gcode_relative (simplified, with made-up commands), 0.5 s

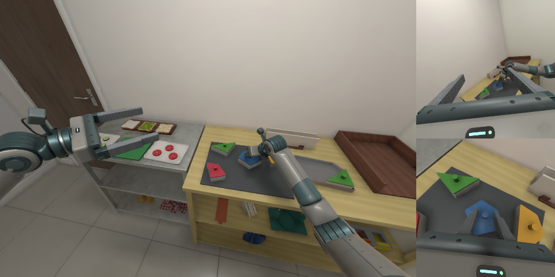R 782 -184 66, 60 16 -79, 25 -97 0, 46. L 505 220 431, 63 -77 -7, -77 -62 -13, 128. Camera 141 8 668, 79 6 -61, 8 -100 0

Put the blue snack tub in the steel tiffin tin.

T1 G91 G1 X0.2 Y0.4 Z6.8 A-0.1 B0.1 C0.0 S0.0
